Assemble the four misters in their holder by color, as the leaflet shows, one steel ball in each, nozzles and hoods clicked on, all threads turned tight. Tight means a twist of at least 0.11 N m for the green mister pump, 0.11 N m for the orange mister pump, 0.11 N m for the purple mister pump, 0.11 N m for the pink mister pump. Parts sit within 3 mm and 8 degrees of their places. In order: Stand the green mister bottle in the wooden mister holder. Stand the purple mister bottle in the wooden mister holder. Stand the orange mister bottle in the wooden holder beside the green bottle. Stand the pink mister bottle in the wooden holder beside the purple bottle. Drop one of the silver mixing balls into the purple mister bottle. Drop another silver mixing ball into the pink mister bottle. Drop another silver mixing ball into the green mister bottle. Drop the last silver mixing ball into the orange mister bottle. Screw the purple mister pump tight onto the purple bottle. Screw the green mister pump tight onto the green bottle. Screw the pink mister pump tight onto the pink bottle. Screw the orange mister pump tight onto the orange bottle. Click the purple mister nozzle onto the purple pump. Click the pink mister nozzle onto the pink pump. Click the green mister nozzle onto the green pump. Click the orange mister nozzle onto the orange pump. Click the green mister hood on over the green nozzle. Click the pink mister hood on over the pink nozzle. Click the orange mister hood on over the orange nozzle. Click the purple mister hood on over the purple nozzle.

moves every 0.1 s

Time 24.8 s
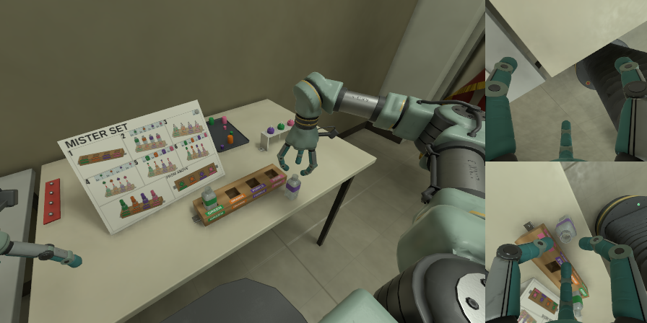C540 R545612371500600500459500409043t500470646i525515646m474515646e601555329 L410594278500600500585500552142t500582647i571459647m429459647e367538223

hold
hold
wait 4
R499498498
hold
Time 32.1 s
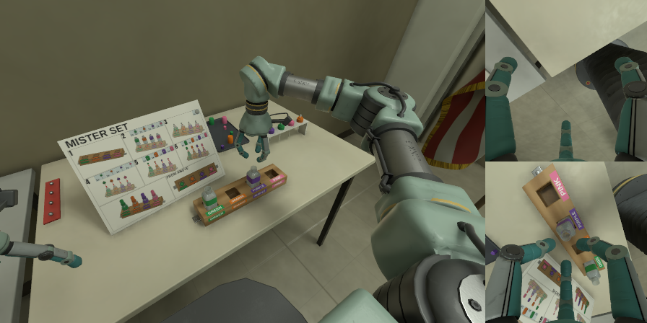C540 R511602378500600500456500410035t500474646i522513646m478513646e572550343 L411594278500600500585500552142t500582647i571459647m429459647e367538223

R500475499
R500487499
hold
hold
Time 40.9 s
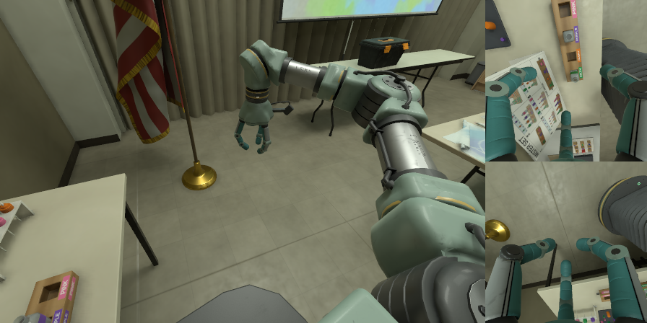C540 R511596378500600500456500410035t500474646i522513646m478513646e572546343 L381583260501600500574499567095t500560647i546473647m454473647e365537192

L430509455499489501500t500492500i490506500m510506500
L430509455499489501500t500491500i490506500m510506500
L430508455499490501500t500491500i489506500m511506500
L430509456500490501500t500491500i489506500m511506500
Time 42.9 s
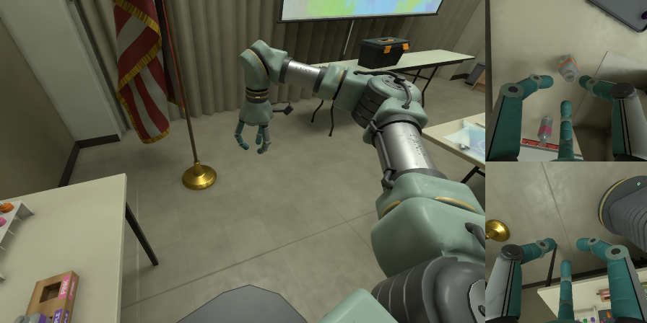C540 R511596378500600500456500410035t500474646i522513646m478513646e572546343 L301631210501600500529500596044t500530647i526485646m474485646e364559182

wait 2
L502498500
hold
L503498501500497500500
L505498504500492500500
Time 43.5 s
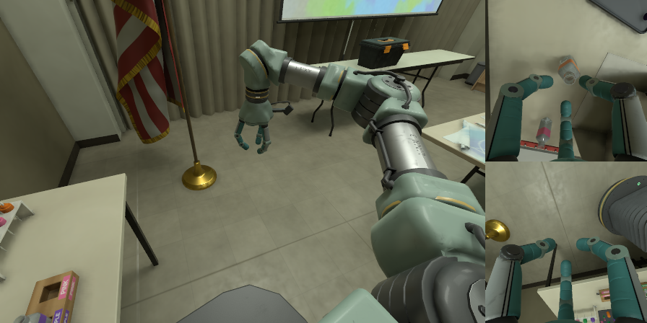C540 R511596378500600500456500410035t500474646i522513646m478513646e572546343 L301632210500600500528500596044t500530647i526485646m474485646e364560182

L506497505500489500500
hold
L504497502
hold
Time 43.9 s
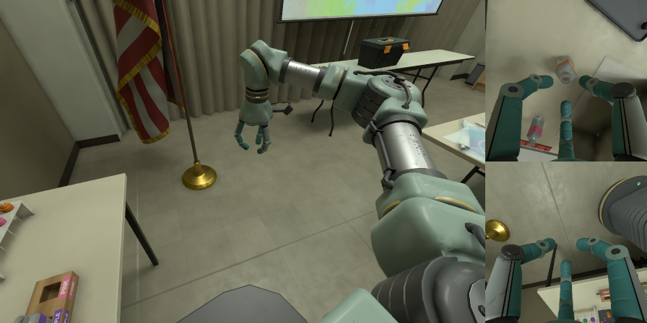C540 R511596378500600500456500410035t500474646i522513646m478513646e572546343 L302632212501600500518500598044t500530647i526485646m474485646e364559181

hold
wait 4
L503497499
hold
hold
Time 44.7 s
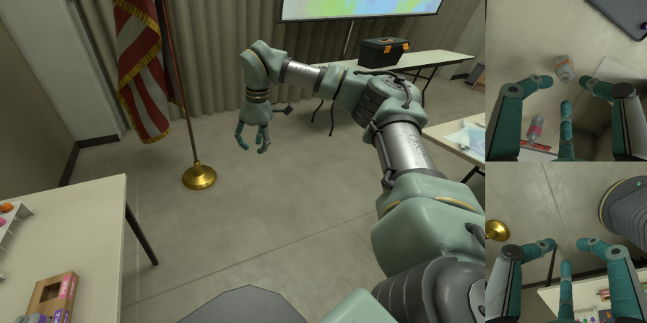C540 R511596378500600500456500410035t500474646i522513646m478513646e572546343 L302632212501600500518500598044t500530647i526485646m474485646e364559181

hold
L502508499t500498500i499501500m501501500
L501519499t500495500i496502500m504502500
L501527500e498511513
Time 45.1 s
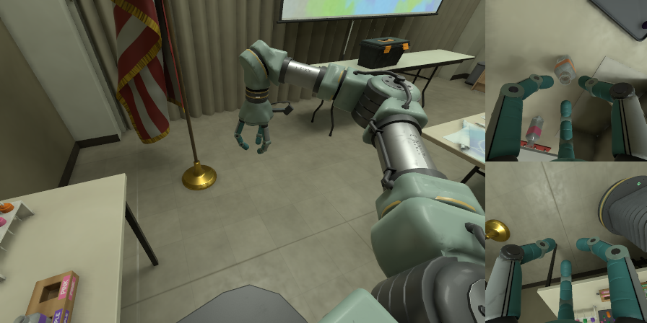C540 R511596378500600500456500410035t500474646i522513646m478513646e572546343 L302634212501600500518500598041t500528647i525486646m475486646e364560181

L501526500t500499500i500501500m500501500e497511514
L501518500t500496499i495503499m505503499e498506512
Lt500499500i498501500m502501500e499504507
Lt500497499i496502499m504502499
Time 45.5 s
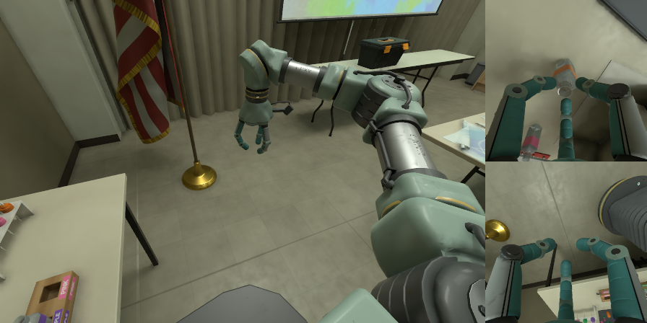C540 R511596378500600500456500410035t500474646i522513646m478513646e572546343 L302642212501600500518500598032t500524646i521488646m479488646e364563184

Lt500501501i501500501m499500501
hold
hold
Lt500495500i496502500m504502500
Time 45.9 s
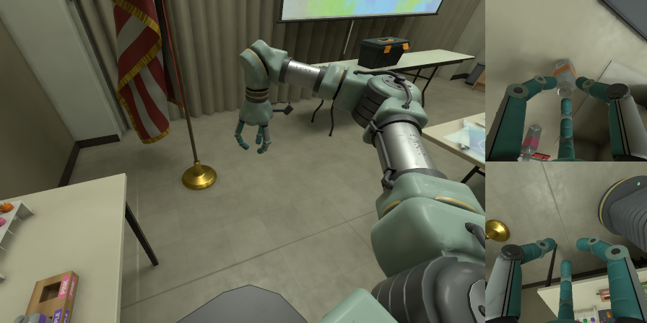C540 R511596378500600500456500410035t500474646i522513646m478513646e572546343 L302642212501600500518500598033t500525647i521488647m479488647e364562184

Lt500494500m505502500
Lt500494500i495503500m505503500
Lt500494500i495503500m505503500
Lt500495500i495503500m505503500
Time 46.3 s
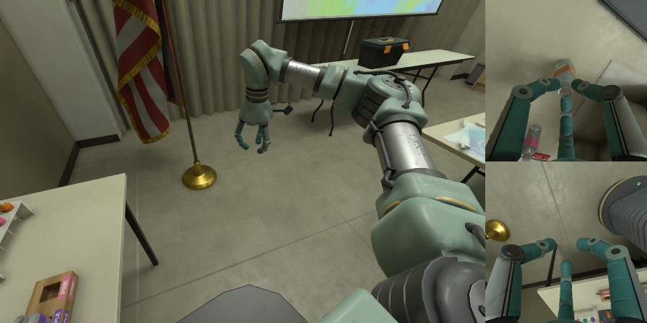C540 R511596378500600500456500410035t500474646i522513646m478513646e572546343 L302642212501600500518500598020t500517647i516491647m484491647e364562184

Lt500497499i497502499m503502499
Lt500495497i493504496m507504496
Lt500492495i489506493m511506493
L502495500t500491496
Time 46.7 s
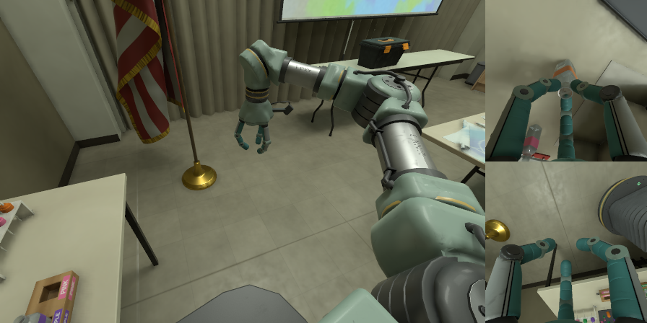C540 R511596378500600500456500410035t500474646i522513646m478513646e572546343 L302642212501600500518500598017t500516646i515492646m486492646e364562184

L502489500t500493497i491505495m508504496
L502475500500502500500t500494498i492505496m507503497
L502458499500506500500t500494497
L502440500500510500500
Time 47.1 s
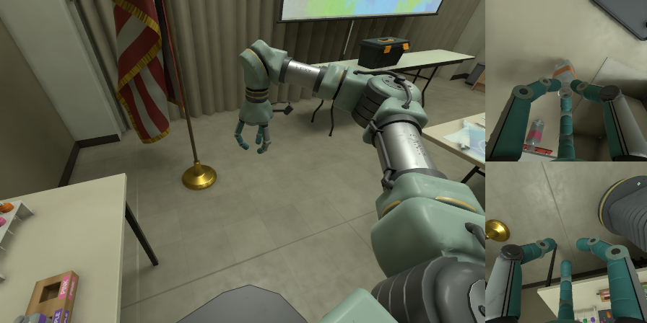C540 R511596378500600500456500410035t500474646i522513646m478513646e572546343 L302634212501600500522500598017t500516646i515492646m486492646e364560182

L502426501500514500500
L504421510500516500500i491505496m508504496
L508423524500516500500t500493497i489506495m509505495
L514437543499516500500t500492496i488506494m510506494
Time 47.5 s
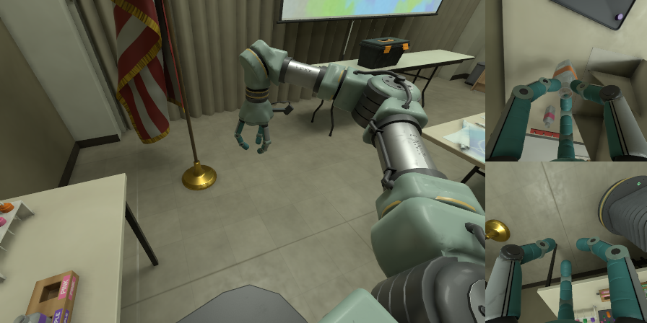C540 R511596378500600500456500410035t500474646i522513646m478513646e572546343 L303610216500600501538499592017t500516646i515492646m486492646e365551180

L519457560499516500500t500491496m511506494
L522476572499517500500i488507494
L524489579500517500500
L527495580500517500500t500495498i491505496m507503497
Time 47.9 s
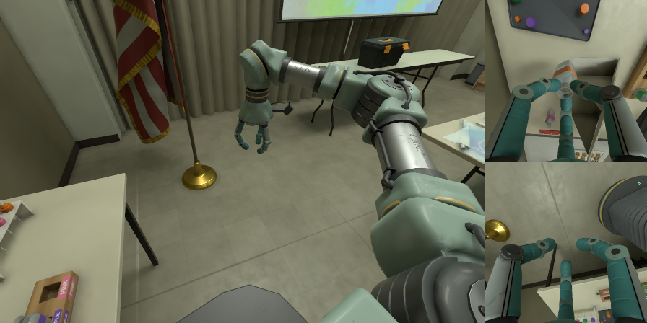C540 R511596378500600500456500410035t500474646i522513646m478513646e572546343 L309601239500600499555500584016t500515646i515492646m486492646e363545191

L531498579501516500500
L540499572500516500500
L552498563501516500500
L565498547500516500500
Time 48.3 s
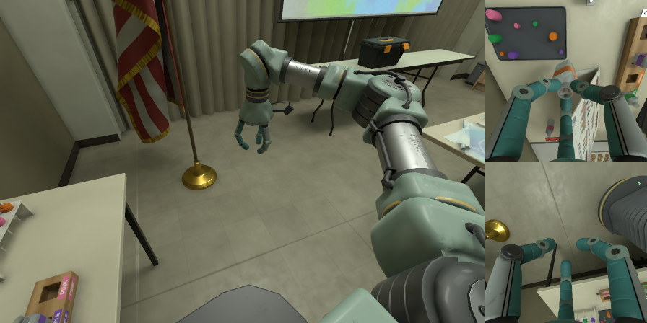C540 R511596378500600500456500410035t500474646i522513646m478513646e572546342 L322601262500600499569500572017t500516646i515492646m486492646e363544204

L575498528501516500500
L581498510501516500500
L583498495501517499500t500492497i489506495m509505496
L584498486500517499500t500491496i488507494m510505495
